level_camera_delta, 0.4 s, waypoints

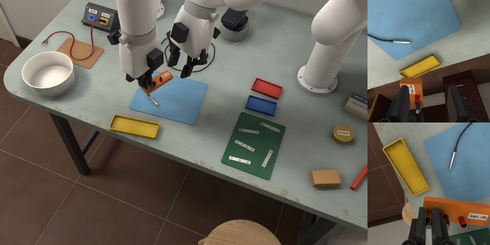R -90 693 605, 0 100 0, 64 -1 77, 6. L 1 687 652, -28 93 -24, 66 0 -75, 44. Camera 1679, 1 83 56, 100 -1 0

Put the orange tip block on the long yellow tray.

R499518491500443500494 L560486452523482478500
